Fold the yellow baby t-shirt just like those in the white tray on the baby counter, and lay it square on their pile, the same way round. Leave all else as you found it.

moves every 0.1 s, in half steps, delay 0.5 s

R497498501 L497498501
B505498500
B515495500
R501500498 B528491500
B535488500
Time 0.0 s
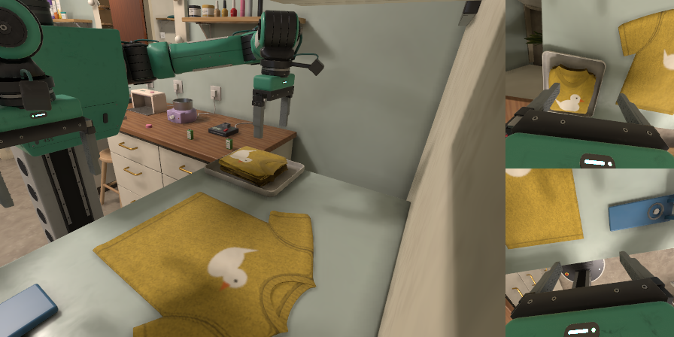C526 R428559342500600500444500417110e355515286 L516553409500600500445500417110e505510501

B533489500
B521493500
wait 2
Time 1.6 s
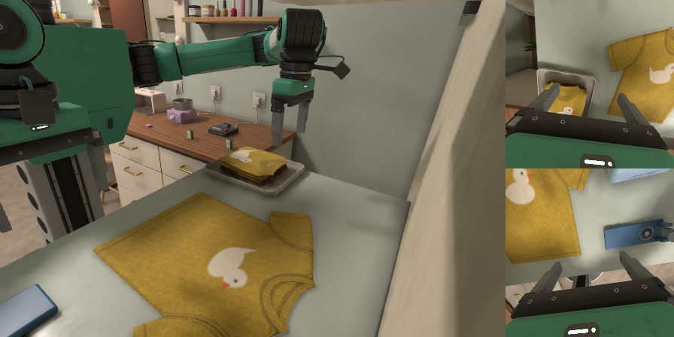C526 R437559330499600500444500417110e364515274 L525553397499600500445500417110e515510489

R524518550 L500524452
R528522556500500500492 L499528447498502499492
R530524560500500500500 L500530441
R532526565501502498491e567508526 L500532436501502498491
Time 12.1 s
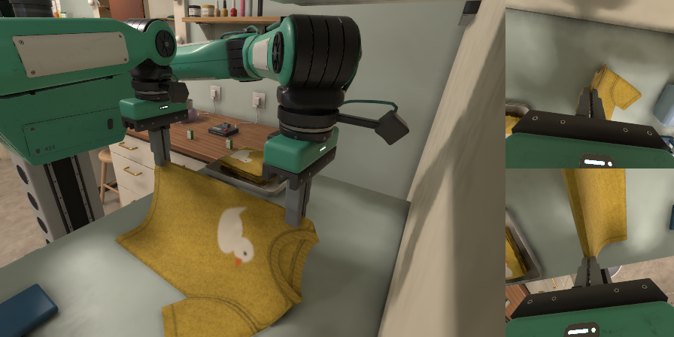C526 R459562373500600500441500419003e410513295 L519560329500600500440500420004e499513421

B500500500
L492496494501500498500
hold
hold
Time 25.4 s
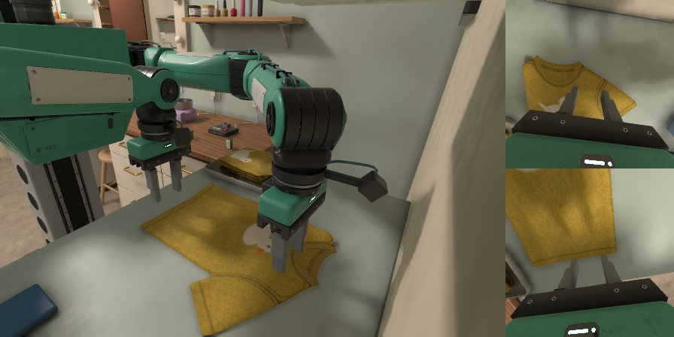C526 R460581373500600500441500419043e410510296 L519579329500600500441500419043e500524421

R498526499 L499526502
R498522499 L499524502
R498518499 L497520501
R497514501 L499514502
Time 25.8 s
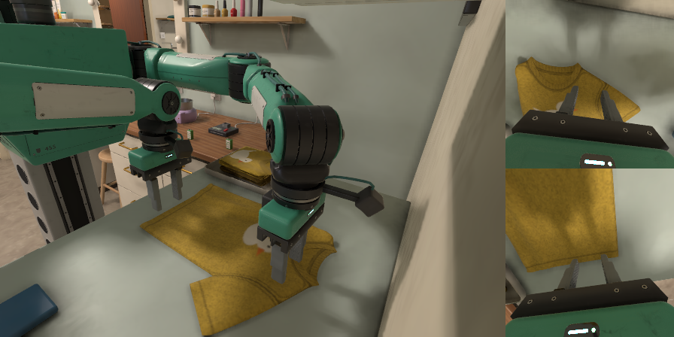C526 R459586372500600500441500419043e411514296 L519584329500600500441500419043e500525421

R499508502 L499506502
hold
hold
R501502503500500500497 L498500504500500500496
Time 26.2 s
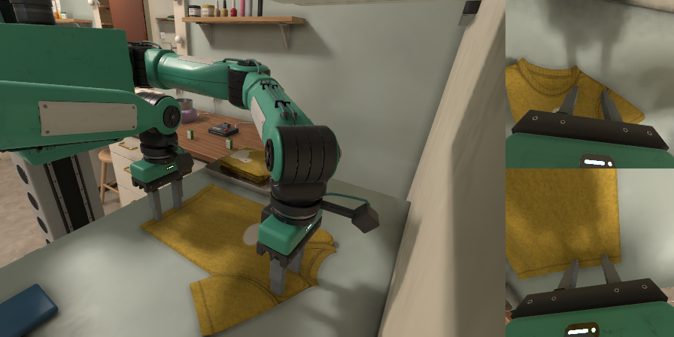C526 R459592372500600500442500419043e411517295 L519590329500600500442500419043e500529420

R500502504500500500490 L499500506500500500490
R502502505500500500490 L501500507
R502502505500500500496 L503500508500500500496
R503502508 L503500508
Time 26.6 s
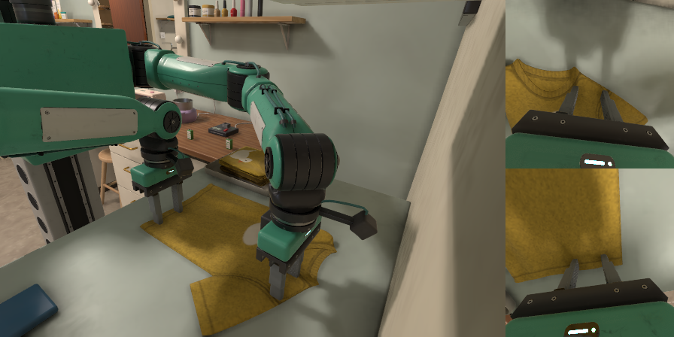C526 R459594372500600500442500419043e411518295 L519592329500600500442500419043e500530420

R503502508500500500495 L503500508501500498494
R503502508 L503500508
R503502508500500500495 L503500508500500500496
R503502508 L503500508
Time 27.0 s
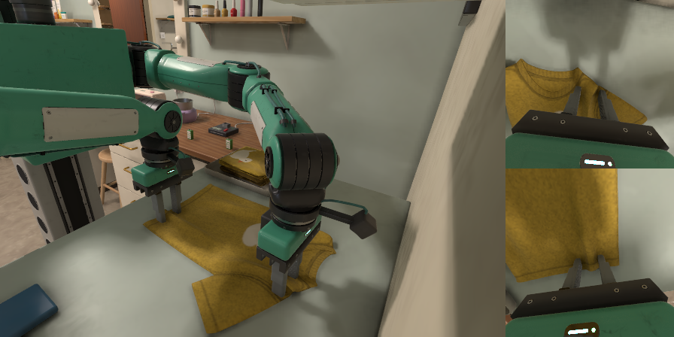C526 R460594372500600500442500419031e411518296 L519592330500600500442500419033e500530421

R503502508500500500495 L503500508500498500494
R503502508 L503500508
R501502507500500500495 L503500508500500500496
R501502507 L503500508
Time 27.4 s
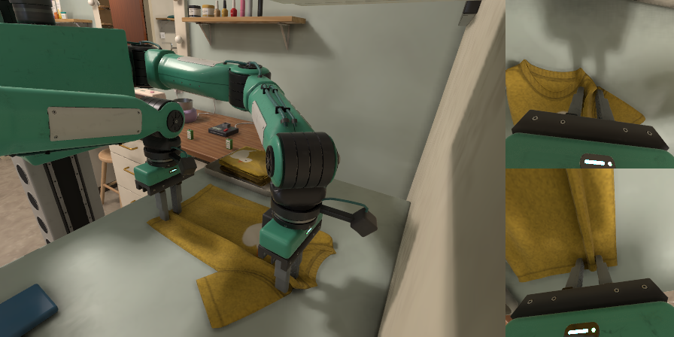C526 R460594373500600500442500419024e412518297 L520592331500600500442501419023e501530422

R501502507501498498497e506496507 L503500508500500500497
R503502508e506496507 L503500508
R503502508500500500504e504502502 L503502508500500500503
hold
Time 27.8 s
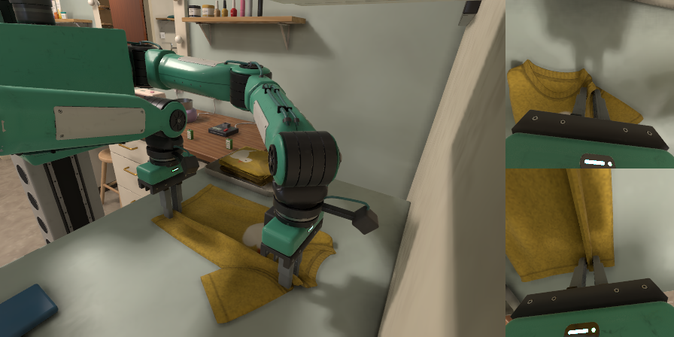C526 R461594374500600500442500419014e414518298 L521592332500600500442500418013e501530423

hold
hold
R499502502500500500495 L498500504501500498495
hold
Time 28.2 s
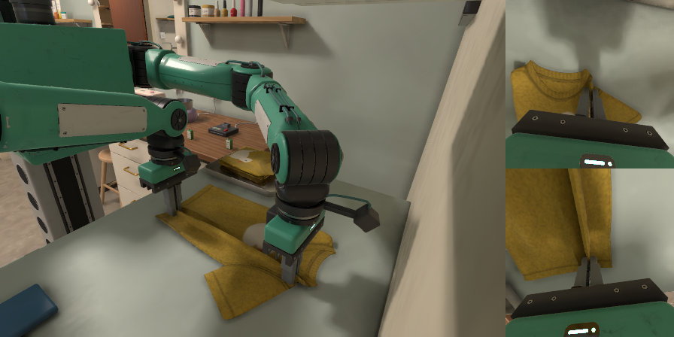C526 R462594375501600500442501418004e414517298 L521592333500600500442500419004e502530424

L501502503500500500500
hold
R499502502
hold
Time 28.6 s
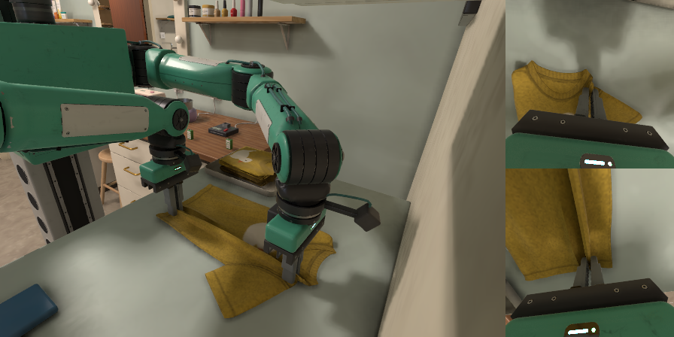C526 R462594376500600500442500418006e415518299 L522592333500600500442500419006e502530424

hold
hold
R498496504501500498500 L500496504501500498500
R500490504503500497500 L500490504503500497500
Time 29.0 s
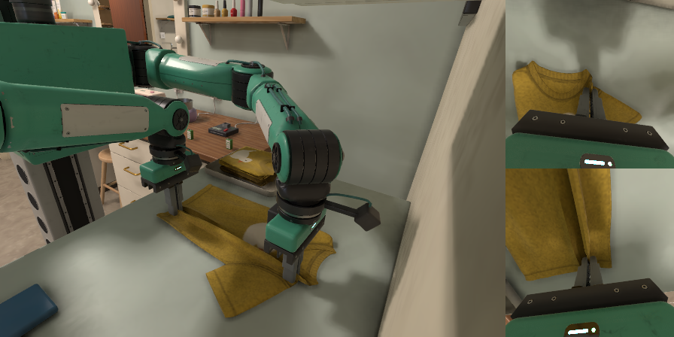C526 R462594376500600500442500419003e415518299 L522592333500600500442500419004e502530424

R499484506505500498500 L503482503506500496500
R499480506505500498500 L501478503506500496500
R499476506506500496500 L502476505506500496500
R499474506507500494500 L503474508507500494500
R501472507510500493500 L503472508508500492500
R504470511510500493500 L503468508510500491500
R504470511512500492500 L504468511512500492500e486476478
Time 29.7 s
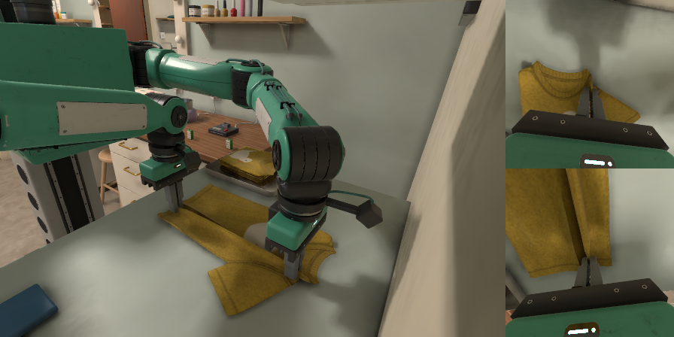C526 R462592376502600503442503419003e414517298 L523590333502600503442503419004e502529423

R506468511512500492500 L506466511514500493500
R505466513513500490500 L507464514513500490500
R506464516513500490500 L507464514513500490500
R510464517515500491500 L510464517516500489500
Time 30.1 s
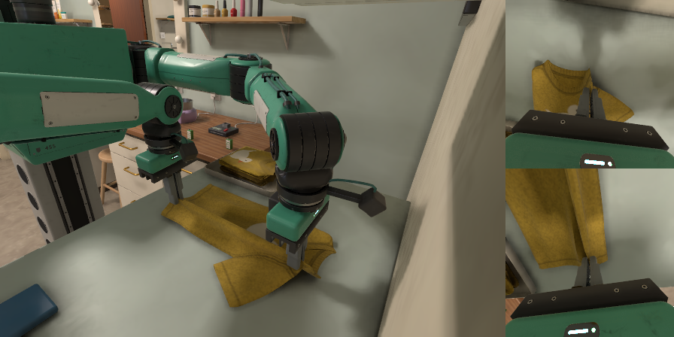C526 R463586378506599509442510419003e412516296 L523585335506600508442510419004e501526422

R512464518517500490500 L511464520516500489500
R513466521516500489500 L513466521516500489500
R512466523516500489500 L514464524516500489500
R513470525513498490500e498500499 L513468525515500491500
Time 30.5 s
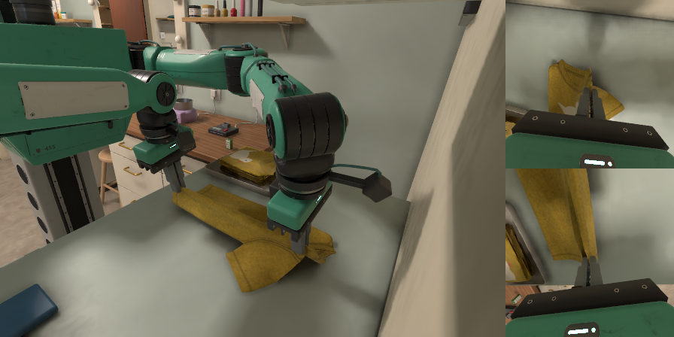C526 R464580380512598517443521420003e409516294 L525578337511598517443521420004e499520419

R515472526512500492500 L515470526512500492500
R516472529512500492500 L516472527510500491500
R516474527511500494500 L517474530510500491500
R516478527510500493500 L516478527510500493500e497486501
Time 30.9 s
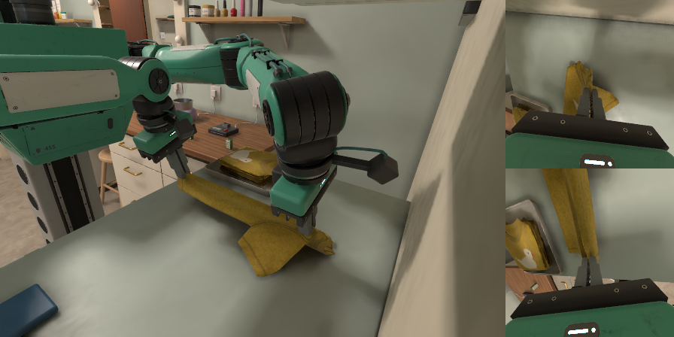C526 R467573383519594527445533423003e406517292 L528571340518594528445533423004e497516417

R516480527507500494500 L515480526509500495500
R515484526506500496500 L515482526506500496500
R513486525 L515486526503500497500
R512488523503500497500 L514488524
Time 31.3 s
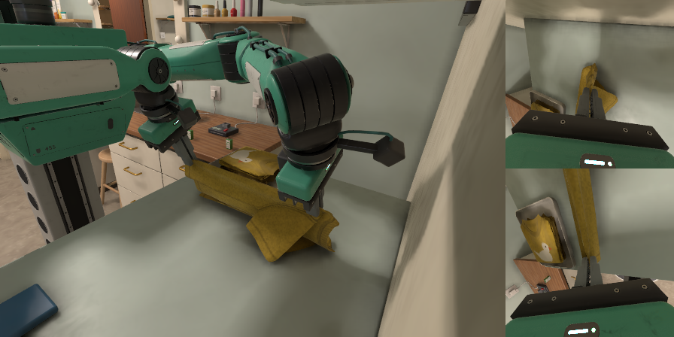C526 R470568388523591534447542426003e406516292 L530566345523591535447541426004e496513417

R512488523 L512488523503500499500
R511492520 L511490520
R510492517503500499500 L510492517503500499500
R508494517 L508492517
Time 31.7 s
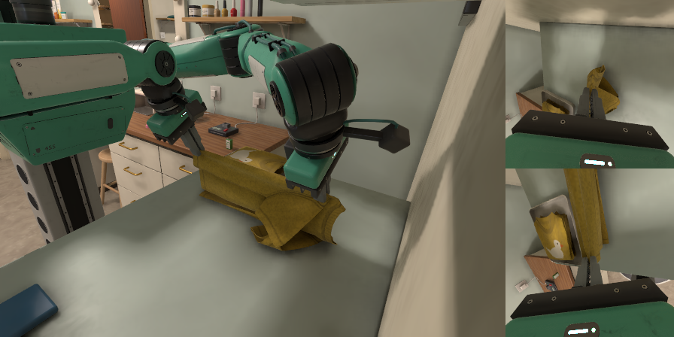C526 R474563393526588540449548429003e409517294 L535562350527588540449548429004e497510419

R507494514 L505494513502500496500
R503496508501500498500 L503496508
L500498504
R497500501
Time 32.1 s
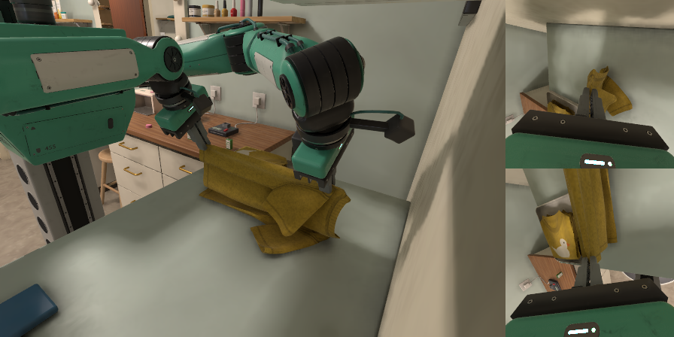C526 R477562397527587541449549429003e412516297 L537560354527587541449549429004e499508422

hold
hold
hold
hold
